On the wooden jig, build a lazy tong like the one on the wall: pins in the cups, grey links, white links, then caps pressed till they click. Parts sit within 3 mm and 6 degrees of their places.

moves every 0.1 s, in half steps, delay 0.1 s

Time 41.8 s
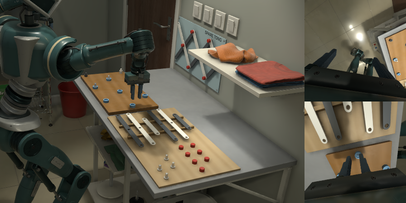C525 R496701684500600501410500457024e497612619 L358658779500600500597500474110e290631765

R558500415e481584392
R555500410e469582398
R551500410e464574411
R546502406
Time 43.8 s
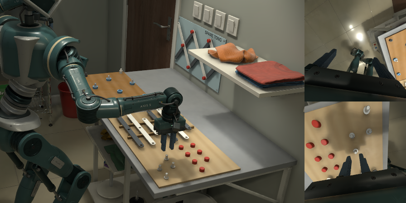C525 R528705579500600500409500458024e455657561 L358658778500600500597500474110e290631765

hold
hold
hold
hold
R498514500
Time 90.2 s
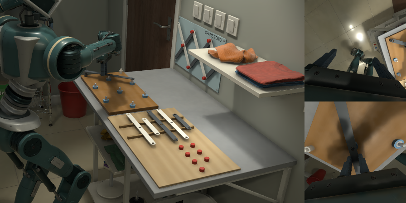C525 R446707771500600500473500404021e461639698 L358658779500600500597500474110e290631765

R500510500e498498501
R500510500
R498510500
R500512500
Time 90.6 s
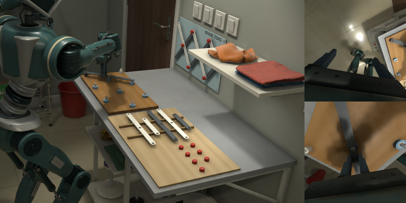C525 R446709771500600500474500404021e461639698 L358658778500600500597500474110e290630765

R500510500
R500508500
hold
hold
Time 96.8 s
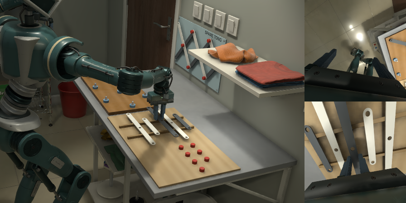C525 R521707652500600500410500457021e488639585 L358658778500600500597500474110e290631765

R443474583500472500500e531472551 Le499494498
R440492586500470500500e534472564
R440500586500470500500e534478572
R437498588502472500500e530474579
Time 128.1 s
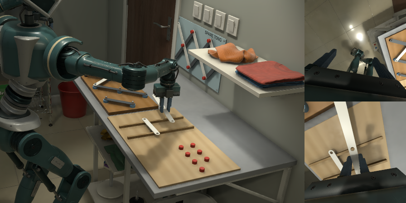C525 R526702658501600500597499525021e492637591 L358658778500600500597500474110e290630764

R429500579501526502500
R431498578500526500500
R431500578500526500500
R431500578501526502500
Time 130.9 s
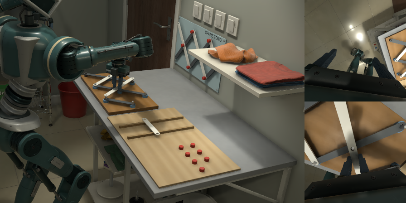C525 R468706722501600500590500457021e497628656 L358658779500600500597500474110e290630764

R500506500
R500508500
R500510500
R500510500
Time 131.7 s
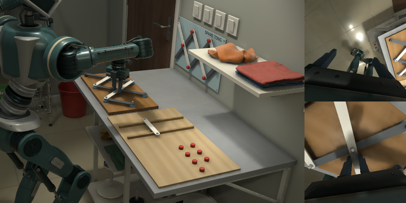C525 R468710722501600500590500457021e497630657 L358658779500600500597500474110e290630764

hold
R500500500500500500511
hold
hold
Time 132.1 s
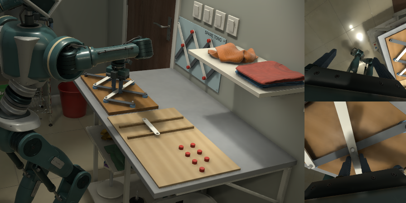C525 R468710722501600501590500457031e497630657 L358658778500600500597500474110e290630764

hold
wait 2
R503474495500498500505
R508450483500494500500
R524454452500484500500e515474438
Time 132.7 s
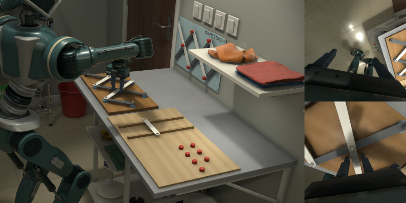C525 R469706721501600501591500458037e497629656 L358658779500600500597500474110e290630764

R542474422500472500500e520486408
R550488407500468502500e518500391
R550498405500468502500e511506389
R550500405498468500500e502510391
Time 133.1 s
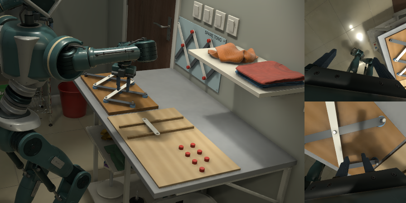C525 R478701704500600501598500478037e501626637 L358658778500600500597500474110e290630764

R548500405498468500500e493512387
R548500405500468500500e484520391
R550500407500468500500e476522389
R550500407498468500500
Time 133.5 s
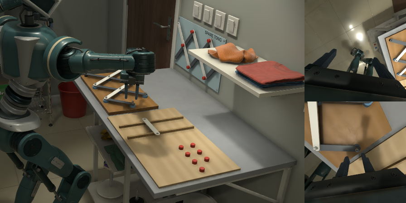C525 R490701682500600501600500502037e500630612 L358658779500600500597500474110e290630764

R551500408498468500500
R550500405498466500500
R550502405500468498500
R549506409500470498500
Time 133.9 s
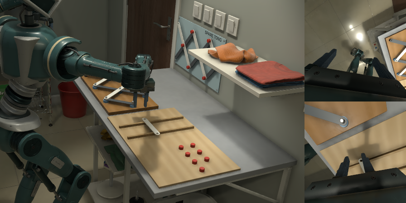C525 R501701661500600500596500527037e491637590 L358658778500600500597500474110e290630764

R545512418498474500500
R530524444498484500500
R517530473
R506520491
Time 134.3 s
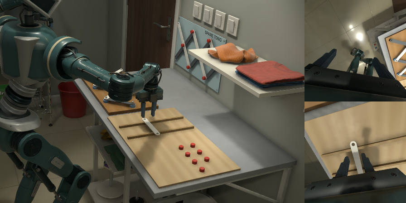C525 R509705646500600500591500541037e481643577 L358658778500600500597500474110e290630764

hold
hold
hold
hold
R500516500
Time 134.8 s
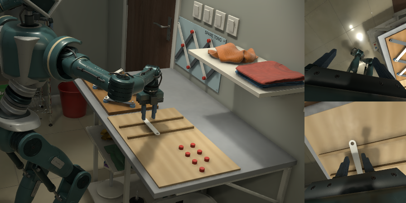C525 R510707645501600500591500541037e481643576 L358658778500600500597500474110e290630764

R500530500
R500532498
R500526500
R500516500
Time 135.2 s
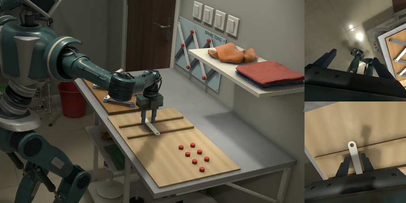C525 R510712645501600500591500541037e481643577 L358658778500600500597500474110e290630764

hold
hold
hold
R500500500500500500463
hold
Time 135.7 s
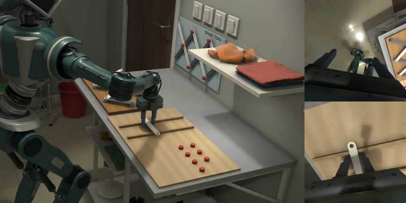C525 R510714645501600500591500541037e482642577 L358658778500600500597500474110e290630764

hold
hold
hold
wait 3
R500472502500504500500
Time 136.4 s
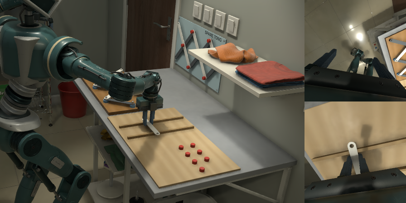C525 R510714645501600500591500541021e482642577 L358658778500600500597500474110e290630764

R500446510500510500500
R495444538500520500500
R491456570500530500500
R489476588500536500500
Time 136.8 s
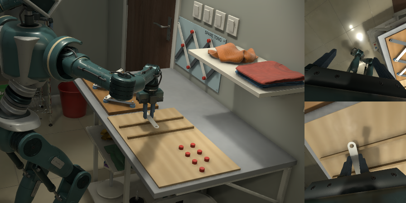C525 R509705649501600500594499533021e483642579 L358658778500600500597500474110e290630764

R487490594500536500500e552464581
R488498592500536500500e547458586
R489500594500538500500e542462591
R489500594500536500500e534472595
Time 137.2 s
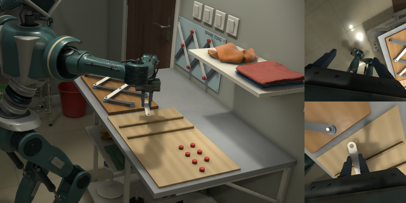C525 R506702669501600500600499507021e495634596 L358658778500600500597500474110e290630764

R487500594502536500500e527478593
R487500594502536500500e520484595
R487500594502536500500
R489502594500536500500
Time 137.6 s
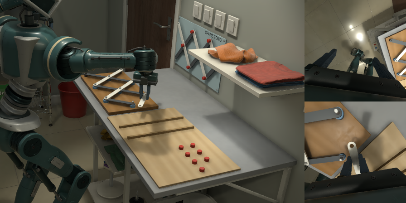C525 R503702691500600500598499479021e501628618 L358658778500600500597500474110e290630764

R489504588500532500500
R493512564500520498500
R497516538
R498512516
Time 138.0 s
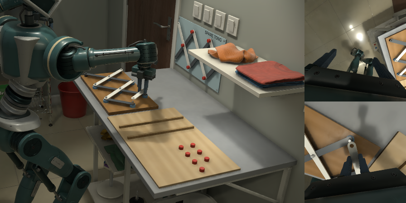C525 R501703709501600500591499457021e501628636 L358658779500600500597500474110e290630764

hold
hold
hold
hold
hold
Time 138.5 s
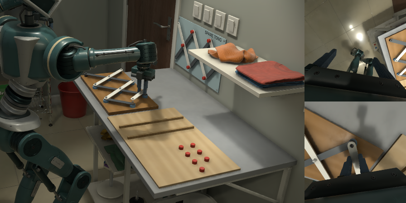C525 R501704711501600500590499457021e501629639 L358658778500600500597500474110e290630764

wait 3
R500506500
R500510498
R500508498
R500504500
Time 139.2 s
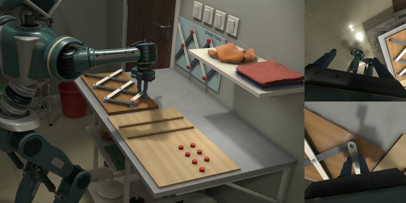C525 R501706711501600500590499457021e501629639 L358658779500600500597500474110e290630764

R500504500
R500506500
R500506500
R500506500
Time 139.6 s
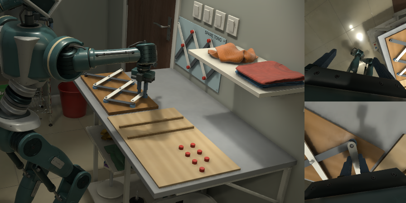C525 R501707711501600500590499457021e501630639 L358658779500600500597500474110e290630764

R500508500
R500510500
R500512500
R500510500
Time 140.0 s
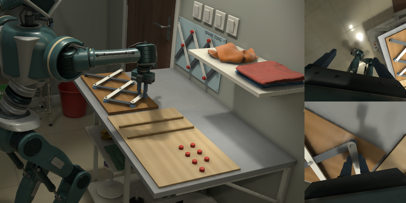C525 R501709711501600500590499457021e501630639 L358658778500600500597500474110e290630764

R500506500
hold
hold
R500500500500500500511
hold
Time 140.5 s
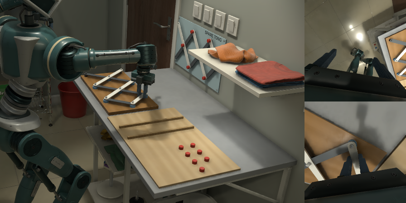C525 R501710711501600500590499457021e502631639 L358658778500600500597500474110e290630764

hold
hold
hold
hold
R501476496500500500503e499486494
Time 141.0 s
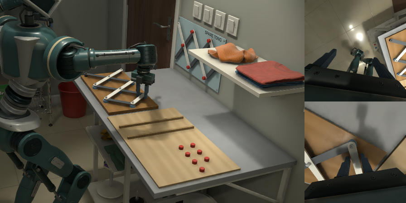C525 R501710711501600500590499457032e502631639 L358658778500600500597500474110e290630764

R505454489500502500500e498472481
R512458470500514500500
R515476454500526502500
R522488446500532502500
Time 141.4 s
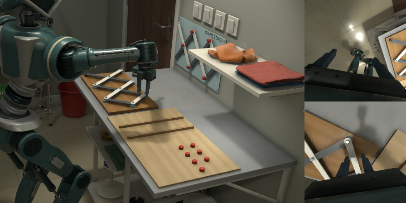C525 R502702706501600500587499451035e501627635 L358658779500600500597500474110e290630764

R522494444500534500500
R522498444500536500500
R522500444500536500500
R522500444500534500500
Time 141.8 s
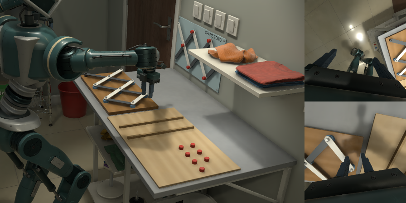C525 R507701693501600501571500429035e501628622 L358658779500600500597500474110e290630764

R520500443498536500500
R520500443498536500500
R522500444500536500500
R522500444500534500500
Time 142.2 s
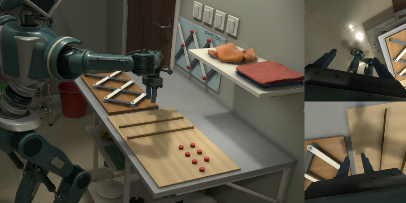C525 R512701681501600500549500413035e499630609 L358658779500600500597500474110e290630764

R522500444500534500500
R522500444500536500500
R522500444500536500500
R522500446500534500500
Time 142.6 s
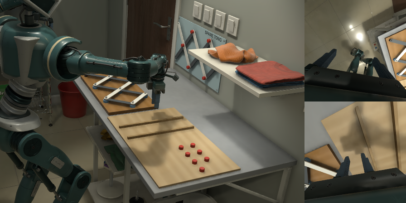C525 R517701668501600500523500403035e495634598 L358658778500600500597500474110e290630764

R522500444498534500500
R522500444498534500500
R522500444500536500500
R522500444500536500500
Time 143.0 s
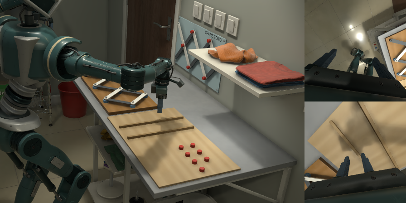C525 R522701655501600500496500400035e491637589 L358658779500600500597500474110e290630764

R522500444500534500500
R522500444500534500500
R522500444500536500500
R522500444500536500500
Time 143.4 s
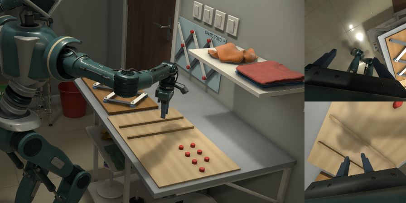C525 R527701643501600500469501405035e485640581 L358658778500600500597500474110e290630764

R522500444498536500500e478518480
R522502444498536500500e480518481
R524500446500534500500e481516483
R522500444500534500500
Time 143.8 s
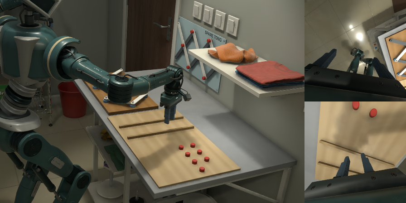C525 R532701630501600500444500417035e480644576 L358658779500600500597500474110e290630764

R522500444500534500500
R523500442500536500500
R523500442500536500500
R522500444498534500500
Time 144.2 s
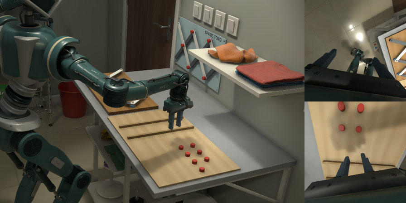C525 R537701617500600500424501435035e477646572 L358658779500600500597500474110e290630764

R522504446498534500500
R524510444500530500500
R522518446500522500500
R515526465500512500500e496510499
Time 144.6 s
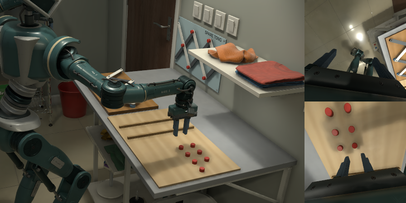C525 R542703604500600500411500455035e475647571 L358658778500600500597500474110e290630764

R507532481e498506500
R503520495e498502500
R500506498
hold
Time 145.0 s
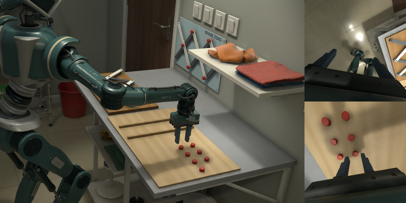C525 R544708601500600500409500458035e475648571 L358658778500600500597500474110e290630764

hold
hold
R500516500
R500532500
R500534500
